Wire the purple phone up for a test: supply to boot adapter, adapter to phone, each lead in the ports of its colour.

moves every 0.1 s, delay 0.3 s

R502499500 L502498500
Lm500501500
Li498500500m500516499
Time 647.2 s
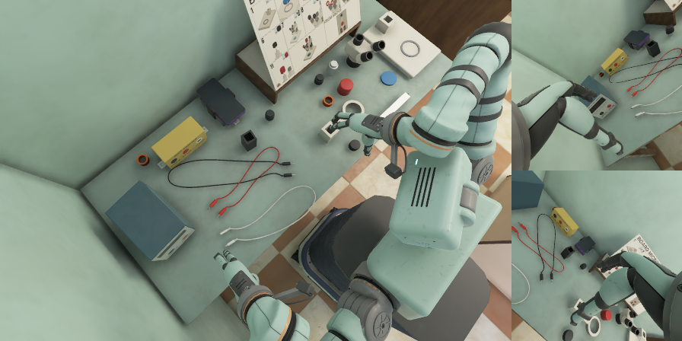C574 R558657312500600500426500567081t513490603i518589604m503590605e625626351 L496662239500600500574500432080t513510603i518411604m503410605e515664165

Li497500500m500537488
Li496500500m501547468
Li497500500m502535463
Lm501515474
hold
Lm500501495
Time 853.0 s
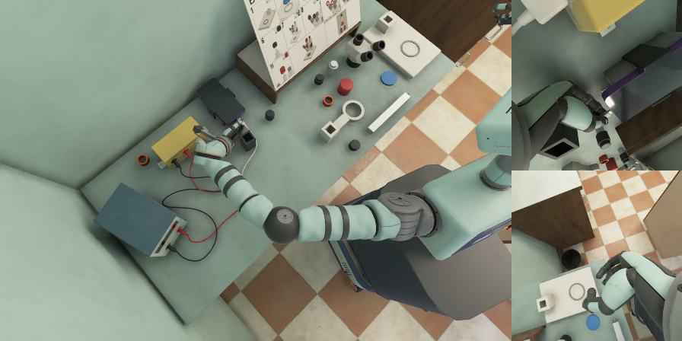C574 R672670413439560552571570502012t514522591i514556591m505537562e747651370 L491724351554505584502400505002t512470604i517456605m504455605e521681264

Lt505478490i499515493m500508495
L499497500t505477490
L499497501i500516493m500508496
L499498502
L499498502
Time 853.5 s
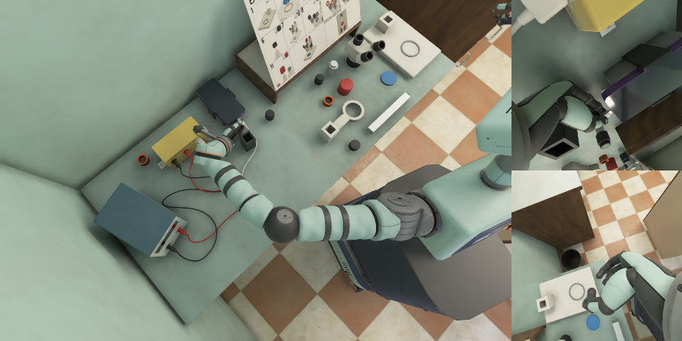C574 R672670413439560552571570502012t514522591i514556591m505537562e747651370 L491724351554505584502400505001t512469604i517456605m504455605e521681264

L499498503
L499498503
hold
hold
Lt507473487i501519490m500509495
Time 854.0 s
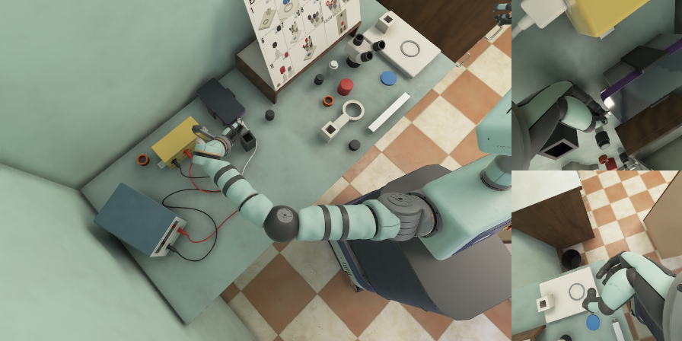C574 R672670413439560552571570502012t514522591i514556591m505537562e747651370 L490724352554505584502400505001t511469604i515456606m504455605e520682265

Lt508469483i501522488m501511494
L499498503
L498498504t508469483
L498497505m497512493
L498496505
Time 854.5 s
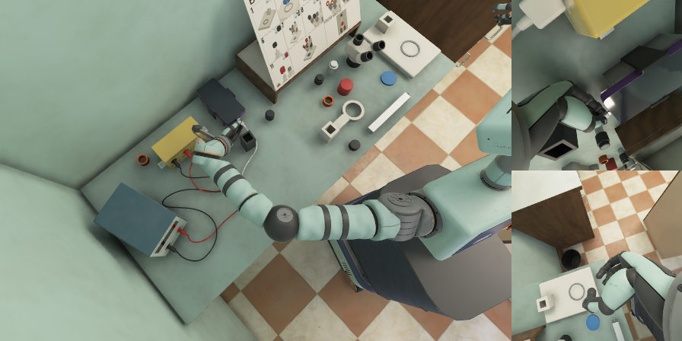C574 R672670413439560552571570502012t514522591i514556591m505537562e747651370 L490724352554505584502400505000t511468604i517456605m506455605e520682265

L498496505
L498497505t512469483
hold
Lt510470483i498522487m504511494
hold
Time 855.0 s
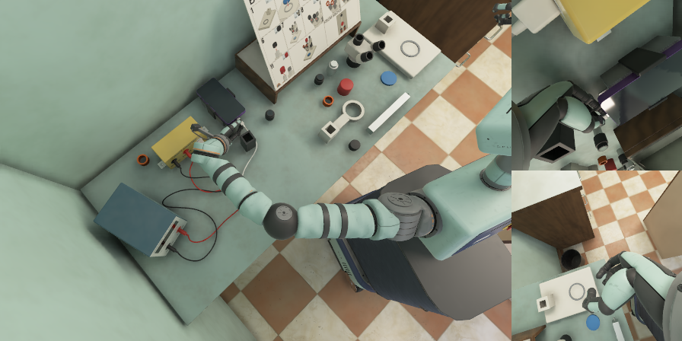C574 R672670413439560552571570502012t514522591i514556591m505537562e747651370 L489724353554505584502400505000t507468603i517456605m500454605e520683267

hold
hold
Lt512473486m498515493
hold
hold
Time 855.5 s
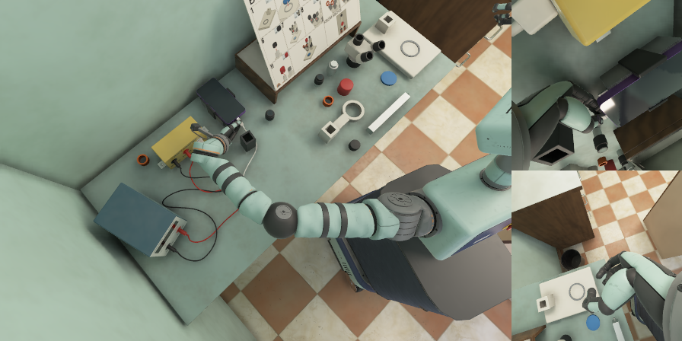C574 R672670413439560552571570502012t514522591i514556591m505537562e747651370 L489725353554506584502400506000t505465602i518457605m507452606e520683267

hold
Lt514471485i498521488m504514492
L501495502t513475489i498518491m504511494
L502495501t513479491i499516492m504510494
L503495500t513481493i499514493m502510495
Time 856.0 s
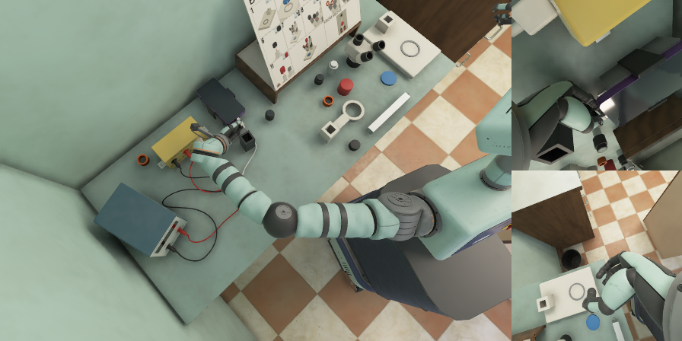C574 R672670413439560552571570502012t514522591i514556591m505537562e747651370 L489725353554506584502400506000t504467602i518457605m500453606e520683267

L503495500t511484494i499514494
L503495500t511485495i500513494m500510495
L503496500t511485495m501508496
Lt510486495i499513494
Lt508486495i497512495
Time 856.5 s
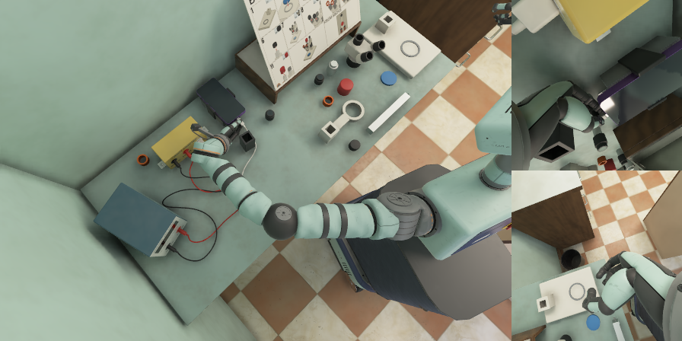C574 R672670413439560552571570502012t514522591i514556591m505537562e747651370 L489724353554505584502400505000t506467603i517455606m503453606e520682266

hold
Lt507488496i498511496m500507497
Lt507492498i498508497m500506498
Lt507494499i498507497m500505498
Lt506496499i499506498m501504498
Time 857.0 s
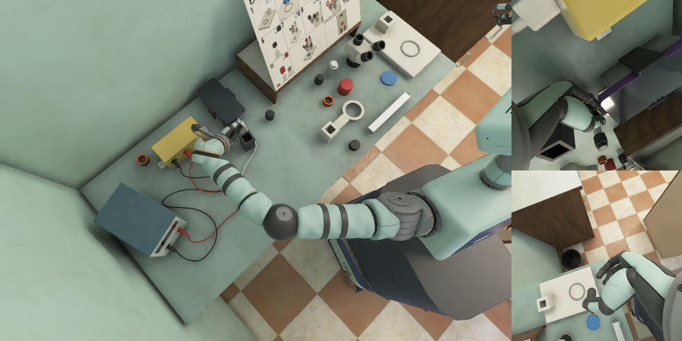C574 R672670413439560552571570502012t514522591i514556591m505537562e747651370 L490724353554505584502400505001t508468603i519455606m503453606e520682266

L502496500t504496499i499505498m501502498
L503496499t502496499i500504499m500502499
L504497498t501497499m500501499
L504497498i500504499m500501500
L505497497t499498500
